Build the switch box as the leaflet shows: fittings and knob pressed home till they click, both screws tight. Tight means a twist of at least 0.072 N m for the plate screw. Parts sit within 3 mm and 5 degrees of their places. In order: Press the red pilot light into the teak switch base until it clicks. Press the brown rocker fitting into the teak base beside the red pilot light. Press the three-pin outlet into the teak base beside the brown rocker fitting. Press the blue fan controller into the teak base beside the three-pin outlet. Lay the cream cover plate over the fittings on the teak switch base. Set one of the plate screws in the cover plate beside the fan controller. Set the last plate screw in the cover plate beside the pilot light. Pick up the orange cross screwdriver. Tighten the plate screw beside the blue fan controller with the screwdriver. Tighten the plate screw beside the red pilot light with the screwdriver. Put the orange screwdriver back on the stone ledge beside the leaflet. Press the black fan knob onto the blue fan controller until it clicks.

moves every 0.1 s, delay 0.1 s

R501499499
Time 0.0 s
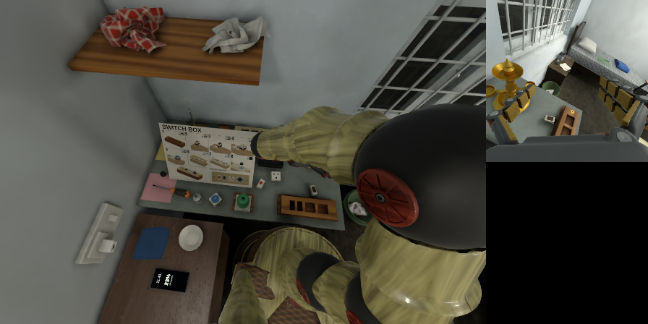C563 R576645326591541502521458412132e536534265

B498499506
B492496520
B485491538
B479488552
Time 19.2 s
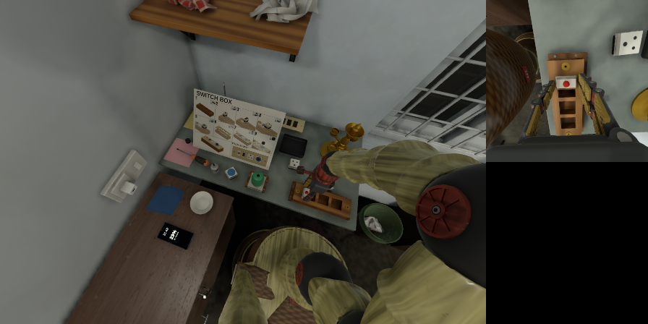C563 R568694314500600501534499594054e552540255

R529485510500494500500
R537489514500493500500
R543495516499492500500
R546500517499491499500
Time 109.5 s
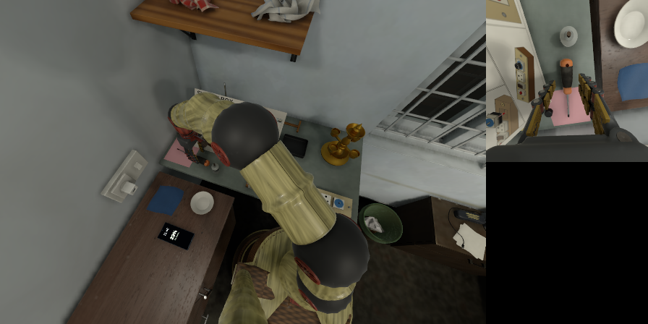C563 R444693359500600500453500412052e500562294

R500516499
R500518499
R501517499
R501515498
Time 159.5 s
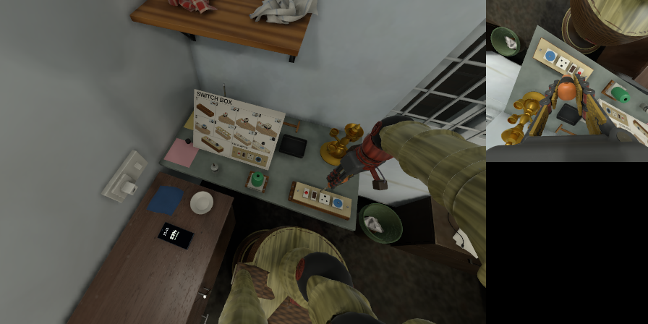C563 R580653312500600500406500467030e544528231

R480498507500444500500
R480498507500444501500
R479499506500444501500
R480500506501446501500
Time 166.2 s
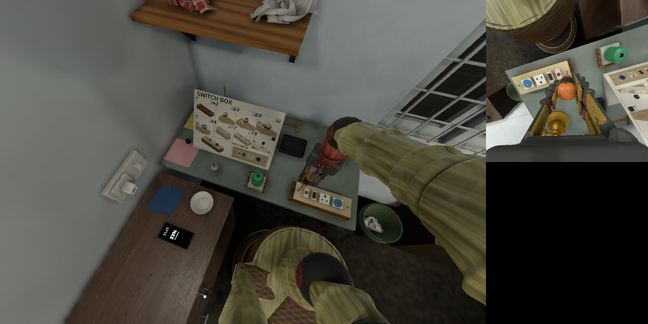C563 R558658315499600500412499547030e546528230

R506498498500441499500
R506499500500442500500
R506499501500442500500
R505499502500441500500
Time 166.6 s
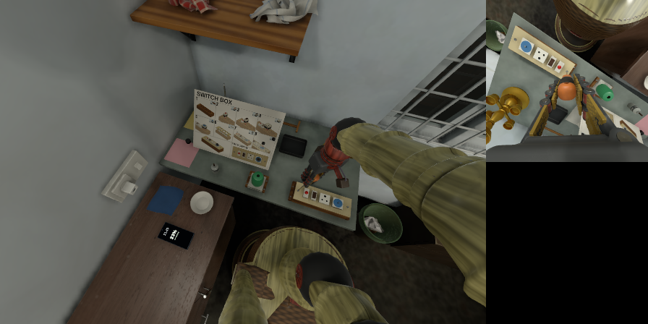C563 R560658314499600500407499464030e546528231

R504498502500441500500
R503498502500442500500
R502498503500442500500
R501498504501443500500
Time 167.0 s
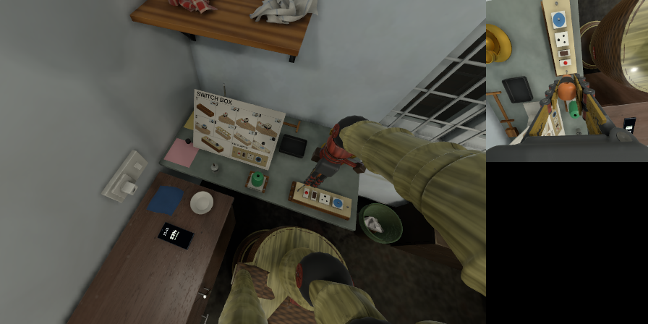C563 R561658316499600500467500406030e546528232

R501498504501449500500
R500499502500459500500
R500501500500476500500
R500502499500491500500
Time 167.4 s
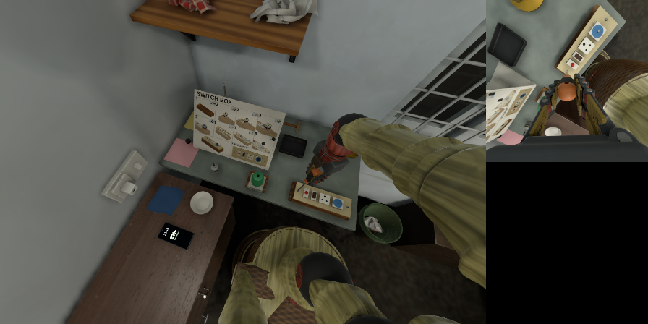C563 R561658318499600500539500408030e546528234

R501502498
R501502498500503500500
R501501497500516501500
R501501496500532501500
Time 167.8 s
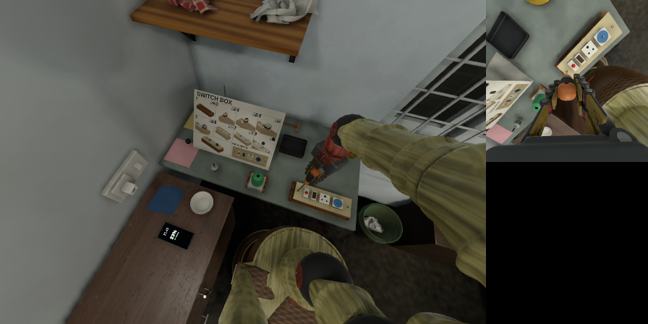C563 R561659318500600500545500411030e546528235

R501501495500547501500
R500501494500555500500
R499501494500558500500
R498501494500559501500
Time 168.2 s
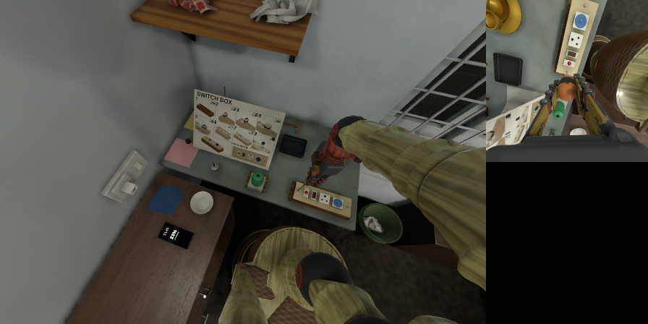C563 R562659316500600500486500401030e546528234

R498501495501560501500
R497501496501560501500
R496501497501559500500
R496501498500559500500
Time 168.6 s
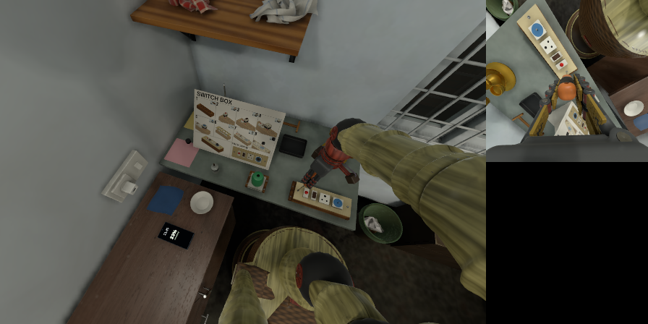C563 R560659315499600500416500446030e546528232

R496501499501559500500
R496501500501559500500
R497501501501559500500
R497501501501560500500
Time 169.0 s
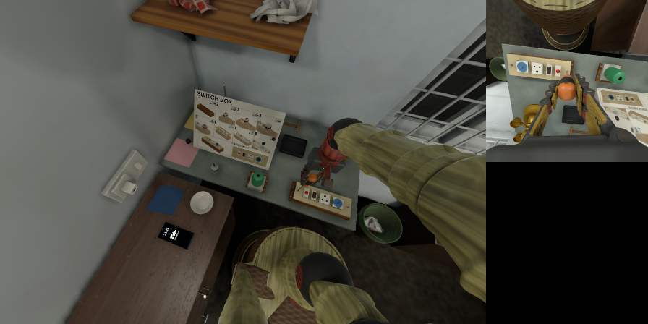C563 R558659315499600500404500528030e546528232

R498501502501560500500
R498501502501559500500
R499501503501559499500
R500501503501559499500
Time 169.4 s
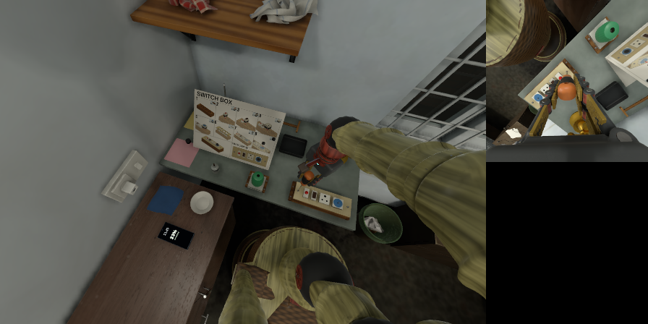C563 R557659316499600500450500587030e546528233

R502501504500559500500
R503501503500560500500
R504501503500560500500
R504501501500558500500
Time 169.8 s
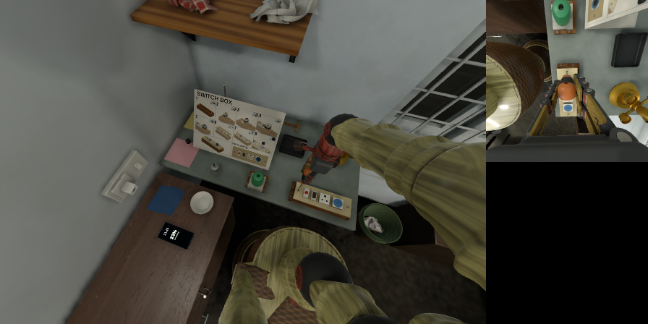C563 R557659318499600500532500595030e547528235

R504501500500551499500
R503501499500542499500
R502501499500525500500
R502501499500510500500
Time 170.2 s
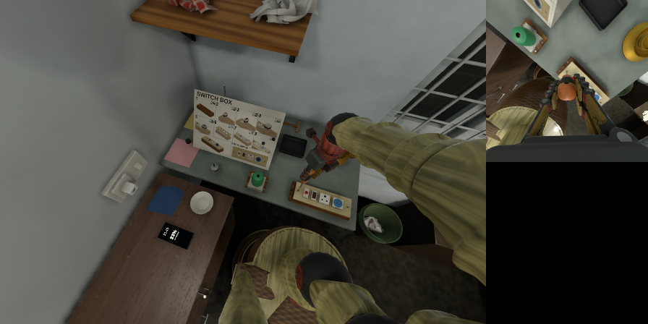C563 R558659319499600501592500538030e547528235

hold
hold
R501498498
R500495498500498500500
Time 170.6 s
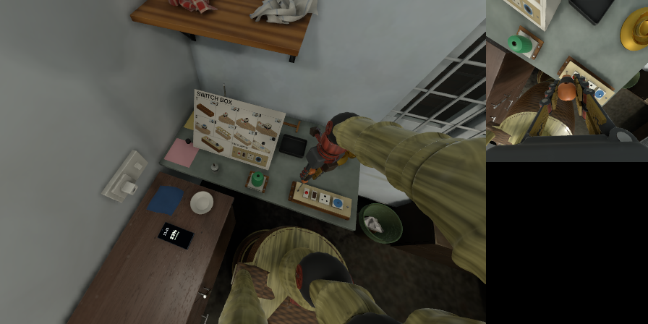C563 R559659319499600500595501530030e547528236

R499494498500484500500
R498496497500468500500
R497498496500454500500
R497499496500446500500
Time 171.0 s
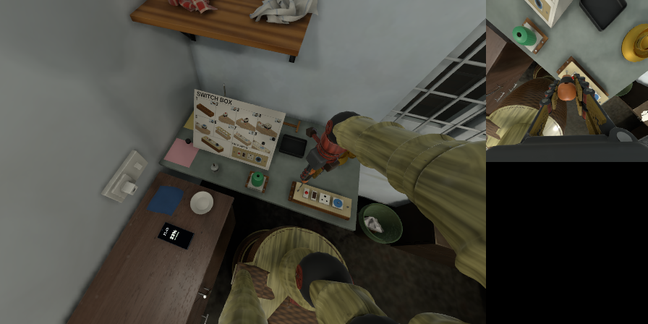C563 R558658319499600500586500552030e546528234

R498499495500443500500
R499498494500442500500
R500498494500442500500
R501498494500442500500
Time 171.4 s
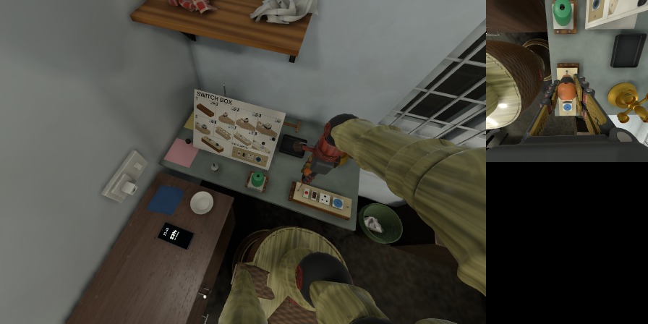C563 R557658317499600501520500598030e546528232

R502499494499442500500
R503499494499442500500
R504499495500441500500
R505498495500441500500
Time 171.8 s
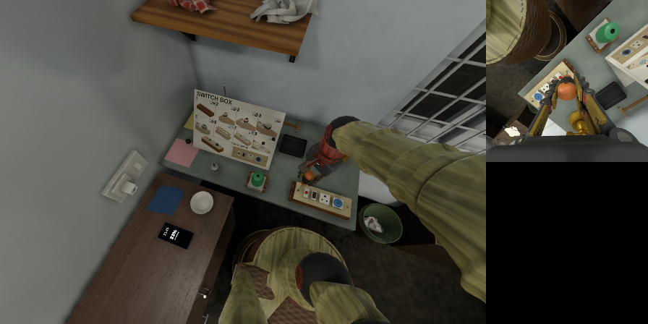C563 R557658315499600500440500580030e546528231

R505498496500442500500
R505498497500442499500
R506499499500442499500
R506499500500441500500
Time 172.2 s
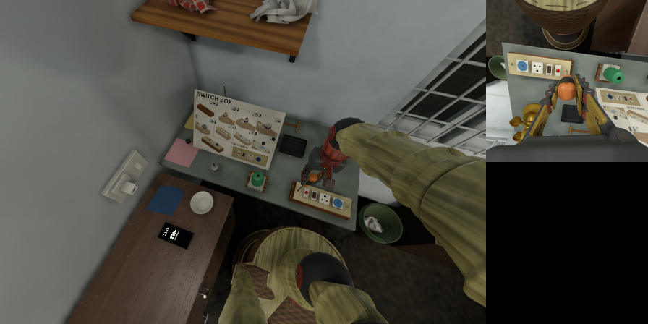C563 R559658314499600500400499506030e546528230

R506498501500441500500
R505498501500442500500
R504499502500442500500
R503499503500442500500
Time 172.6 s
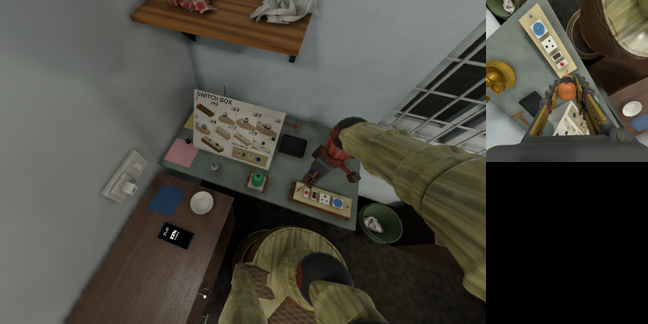C563 R561658315499600500430500428030e546528231

R502498503500442499500
R501498503501443500500
R501498503501449500500
R501499502500458500500
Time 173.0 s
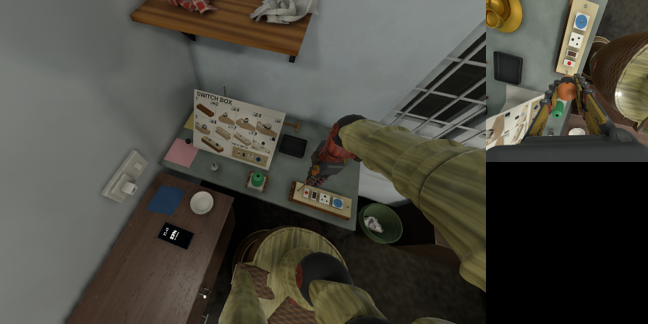C563 R561658317500600500508500400030e546528233

R500500501500476500500
R500502500500491500500
R500502499
R501502498500503500500
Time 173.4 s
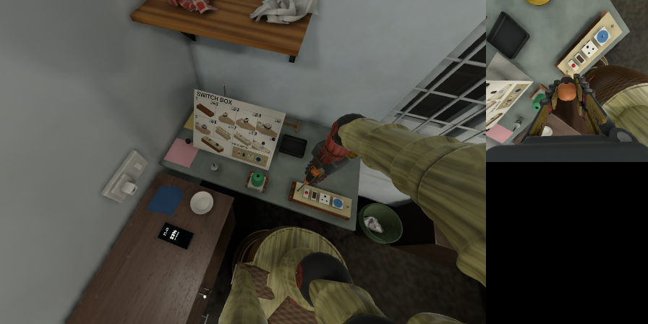C563 R561659318500600500546500411030e546528234

R501501497500517501500
R501501495500532501500
R501501494501546500500
R500501494500555500500
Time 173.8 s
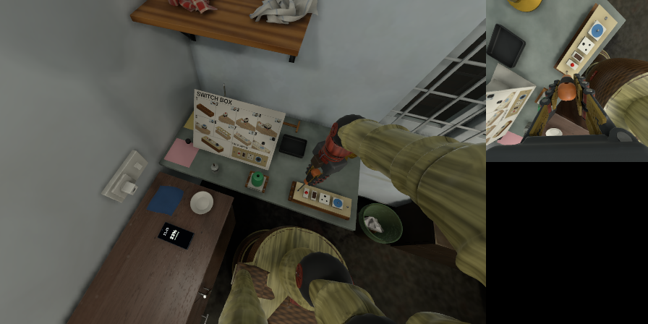C563 R562659317500600500525500403030e546528234

R499501494500559501500
R498501495500559501500
R498501495501559501500
R497501496501559501500
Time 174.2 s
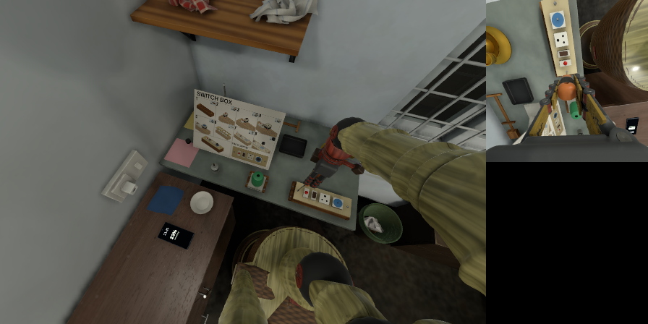C563 R561659315500600500446500416030e546528233

R496501497501560500500
R496501498501560500500
R496501499501559500500
R496501499501559500500
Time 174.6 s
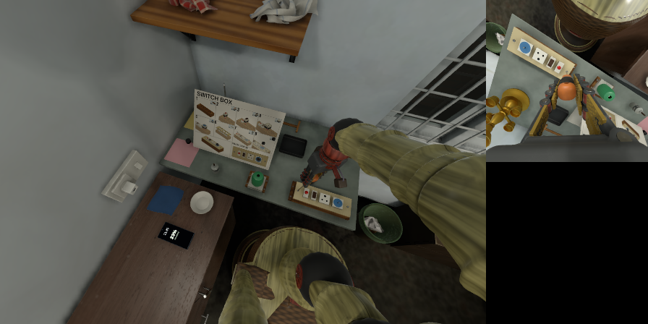C563 R559659315500600500401500486030e546528232

R497501500501559500500
R497501501501559500500
R498501502501559500500
R498501503501560500500
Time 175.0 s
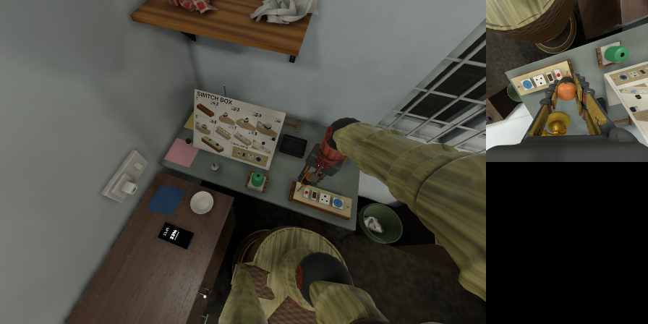C563 R557659315499600500425500566030e546528232

R500501503501560500500
R500501503501559499500
R502501503501559499500
R503501503500559500500
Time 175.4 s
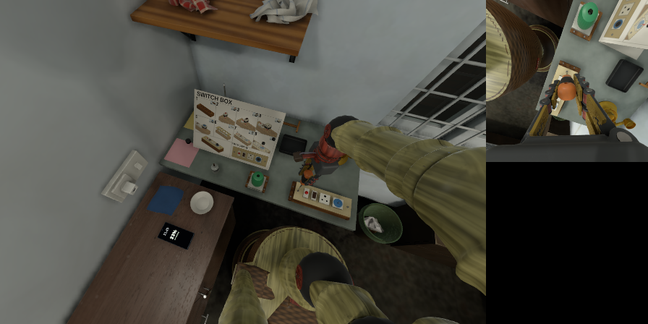C563 R557659317499600500501500600030e546528234

R504501503500560500500
R504501502500558499500
R504501500500551499500
R504501499500542500500
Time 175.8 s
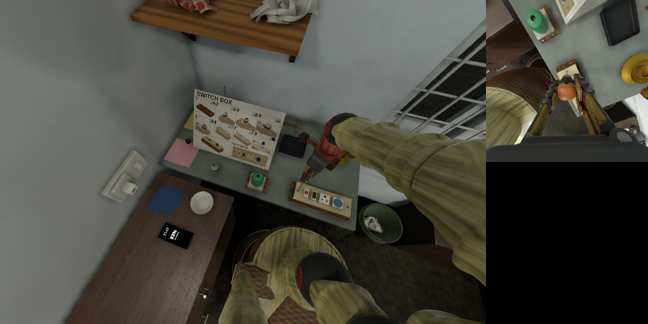C563 R558659319499600500576501565030e547528236

R503501499500526500500
hold
hold
R500501498
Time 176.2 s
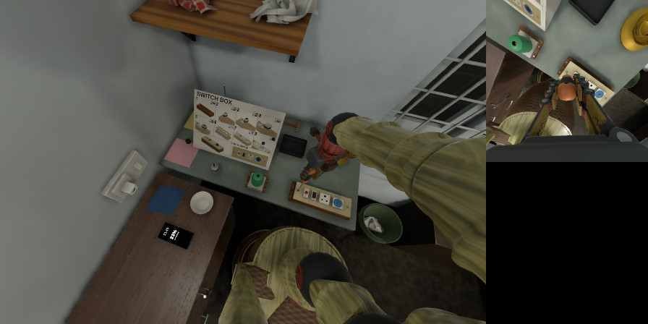C563 R559659319499600500595501530030e547528236

hold
R501498498
R501495498500498500500
R499494498500484500500
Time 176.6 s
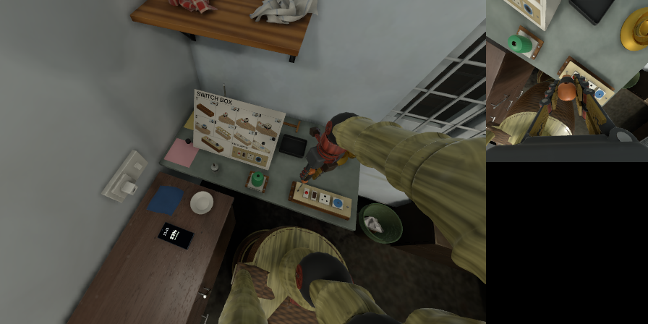C563 R559659319499600500595501530030e547528236

R498496497500468500500
R497498496500454500500
R497499495500446500500
R498498495500443500500
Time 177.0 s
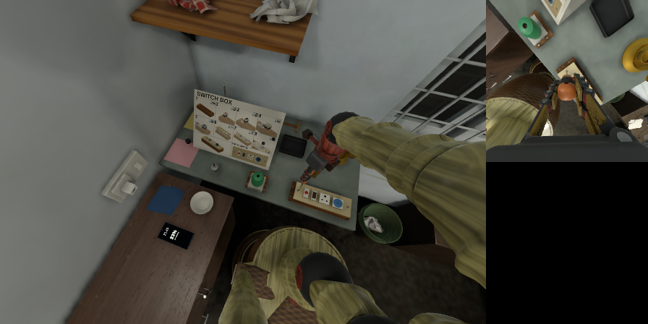C563 R558658319499600500575500567030e546528234

R499498494500442500500
R500498494500442500500
R501499494500442500500
R502498494499442500500
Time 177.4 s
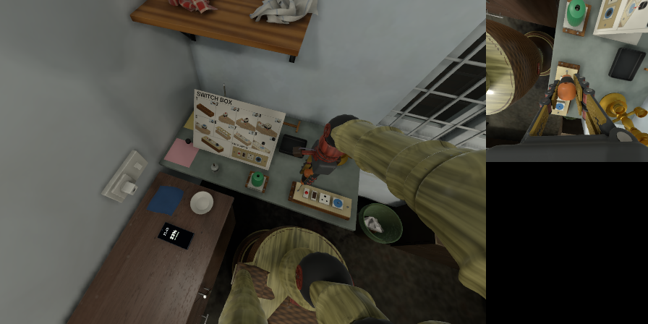C563 R557658317500600501499499600030e546528232

R503498494499442500500
R504499495500442500500
R505499495500441500500
R505499496500441500500
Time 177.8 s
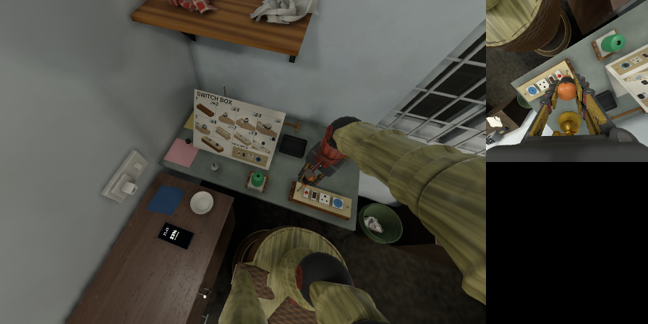C563 R557658315499600500424499565030e546528231

R505498497500442500500
R506498499500442499500
R506498500500442499500
R505499501500441500500
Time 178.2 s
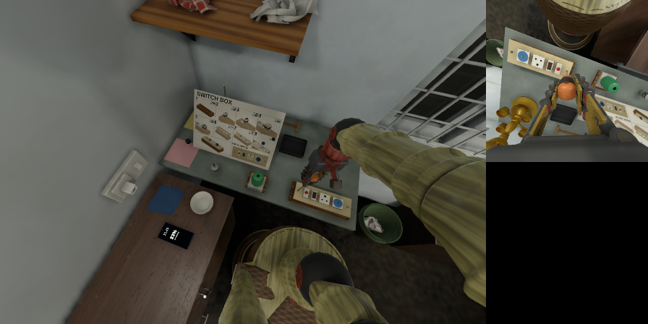C563 R559658314499600500401499485030e546528230

R505499501500441500500
R504499502500442500500
R503498503500442500500
R502498503500442500500
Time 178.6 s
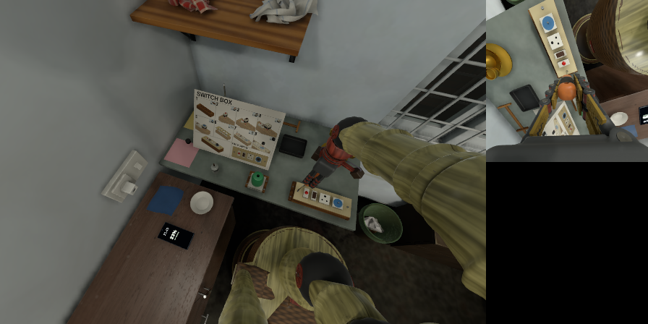C563 R561658315499600500447500415030e546528232

R502498504501443500500
R501498503501449500500
R500499502500459500500
R500500501500476500500
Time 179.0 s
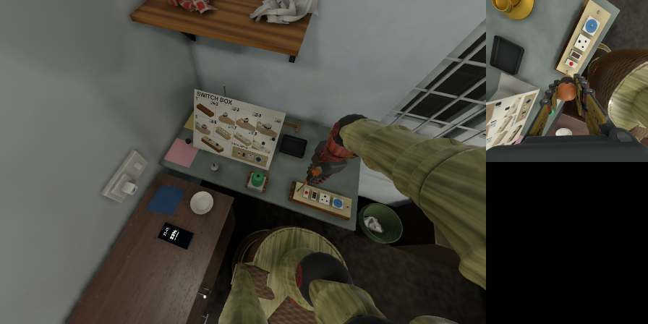C563 R562658317499600500526501403030e546528233

R500502499500491500500
R501503498
R501502498500502500500
R501501497500516500500
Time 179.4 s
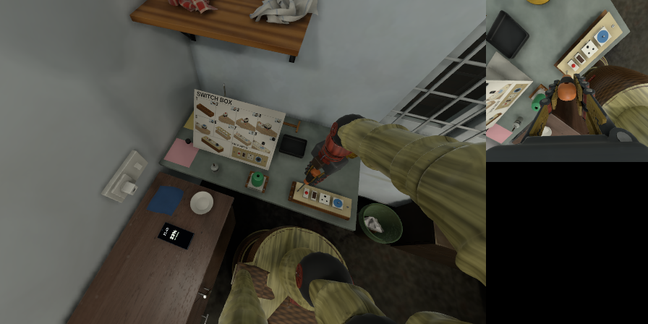C563 R561659318500600500546500411030e546528235

R501501496500533500500
R501501495500547500500
R500501494500555501500
R499501494501558501500
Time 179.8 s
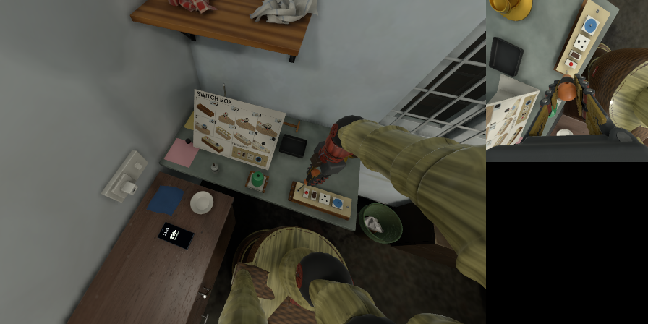C563 R562659317500600500506500400030e546528234

R498501494501559501500
R497501495500559501500
R497501496500559501500
R496501497501559501500
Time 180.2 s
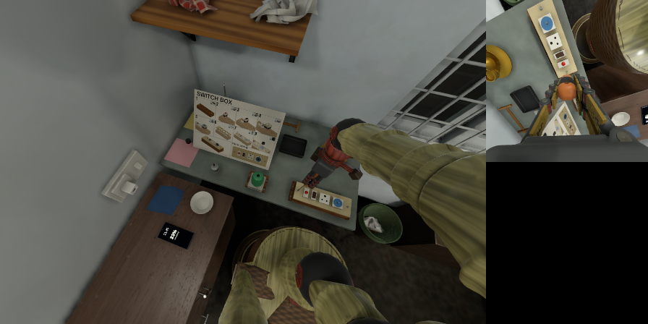C563 R561659315500600500429500429030e546528233

R496501498501560500500
R496501499501560500500
R496501500501559500500
R497501501501559500500
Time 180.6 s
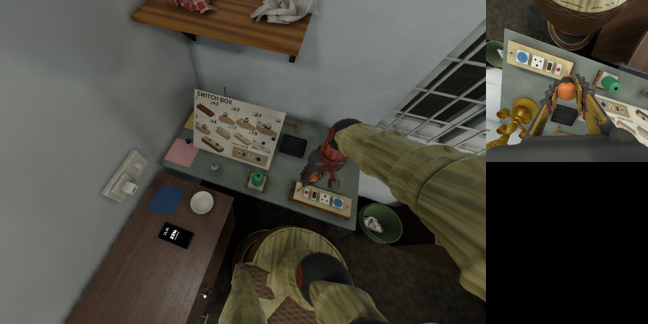C563 R559659315500600500400500508030e546528232

R497501501501559500500
R498501502501560500500
R498501502501560500500
R499501503501559500500
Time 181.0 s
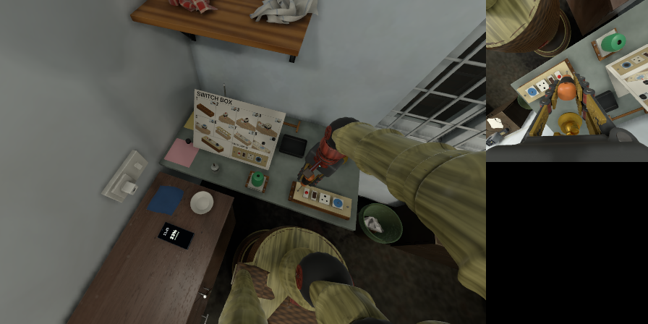C563 R557659316499600500441500581030e546528233

R500501503501559499500
R502501504500559500500
R503501503500559500500
R504501503500560500500
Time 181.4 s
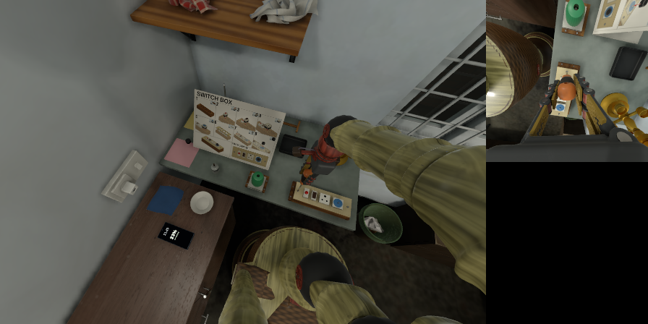C563 R557659318499600500522500598030e547528234

R504501501500558499500
R504501500500552499500
R504501499500542499500
R503501499500525500500
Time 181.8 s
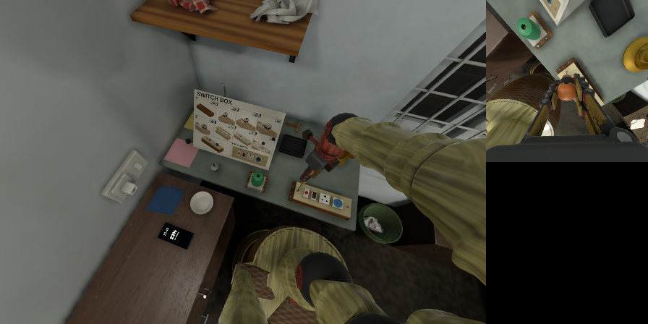C563 R558659319499600500586501550030e547528236

R501501499500510500500
hold
hold
R501498498
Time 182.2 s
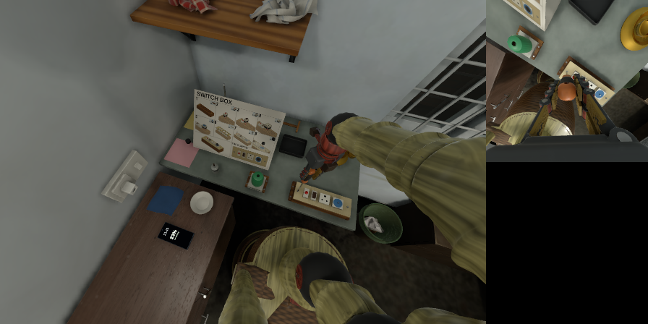C563 R558659319499600500595500530030e547528236

R501495498500497500500
R499494498500484500500
R498496497500468500500
R497498496500454500500
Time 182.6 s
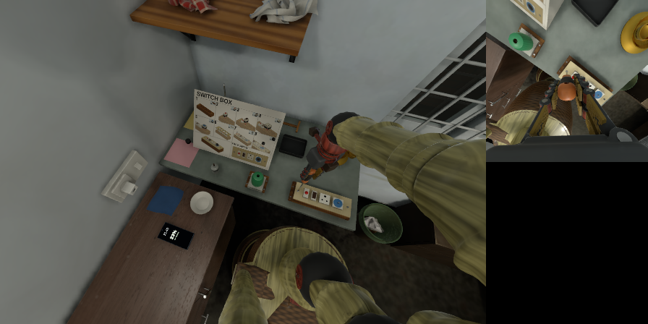C563 R558658319499600500592500539030e546528235

R497499496500446500500
R498499495500443500500
R499498494500442500500
R500498494500442500500
